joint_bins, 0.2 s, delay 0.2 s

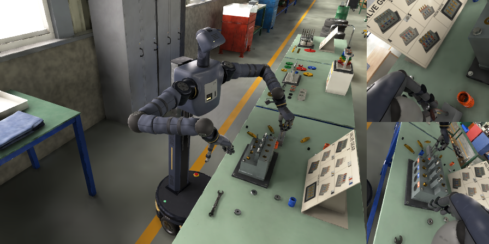R joints 64 84 -52 103 122 -82 -58, 420 -370 1089, 0 1 -100, 21 98 1, 96, tips 15 -12 123, 21 106 124, 4 106 125, -13 107 122, -28 104 102. L joints 70 69 -80 121 55 -57 43, 500 251 964, 0 1 -100, -96 29 0, 0, tips 15 -39 125, 24 -52 126, 7 -55 125, -10 -40 66, -21 -39 59. Torso joints 729. Base. Camera 883 -1178 1823, -54 66 -53, 76 65 3

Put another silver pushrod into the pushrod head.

128 128 128 128 128 128 128 255 128 128 128 128 128 128 128 128 128 128 128 128 128 128 128 133 129 131 130 135 123 125 0 128 128 128 128 128 128 128 128 128 128 128 128 128 128 128 128 128 128 128
